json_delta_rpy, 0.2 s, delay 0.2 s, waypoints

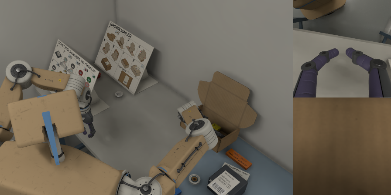R 646 -408 878, 60 -36 -71, 51 86 0, 126, tips 0 -98 129, 0 101 130. L 384 117 931, 0 0 -100, 33 94 0, 12, tips 0 15 146, 0 -14 147. Base. Camera -470 -447 1983, 72 24 -65, 31 -95 0

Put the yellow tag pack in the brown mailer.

{"right": {"position": {"x": -0.6, "y": 2.3, "z": 1.0}, "thumb": {"thumb_x": 0.0, "thumb_y": -9.9, "thumb_z": -8.7}, "index": {"index_x": 0.0, "index_y": 11.1, "index_z": -17.1}}, "left": {"position": {"x": -0.3, "y": 0.9, "z": 0.0}, "thumb": {"thumb_x": 0.0, "thumb_y": 0.7, "thumb_z": -0.1}, "index": {"index_x": 0.0, "index_y": 0.1, "index_z": -0.4}}, "base": {"forward": -0.2, "left": -0.3, "turn_left": 0.0}}
